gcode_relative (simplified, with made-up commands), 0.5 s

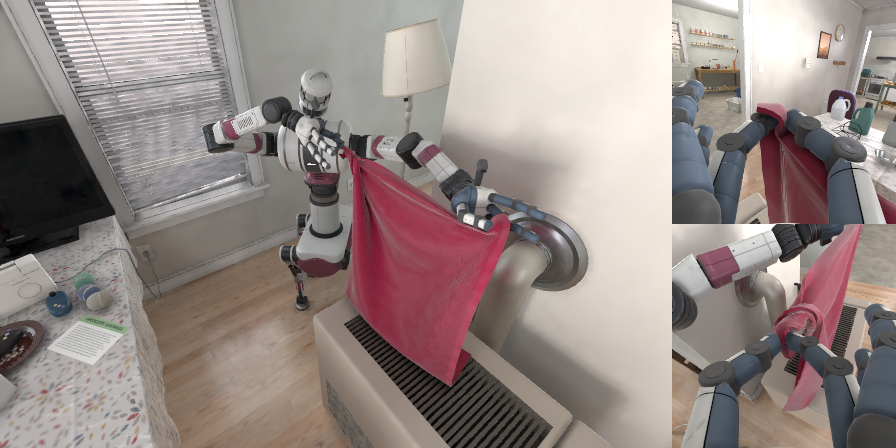R 595 195 1273, 26 88 -39, 96 -29 -1, 0, tips 0 -10 144, 23 78 145, 0 5 147, -23 78 145. L 935 541 1271, 98 9 18, 9 -100 0, 0, tips 0 9 144, 23 -77 145, 0 -4 147, -23 -78 145. Camera 1455 346 1615, -80 -16 -57, -18 98 -3

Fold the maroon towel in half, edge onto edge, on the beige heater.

T1 G91 G1 X1.7 Y1.8 Z-0.8 A-6.5 B16.0 C-16.5 S0.0
T2 G91 G1 X0.0 Y-0.1 Z0.0
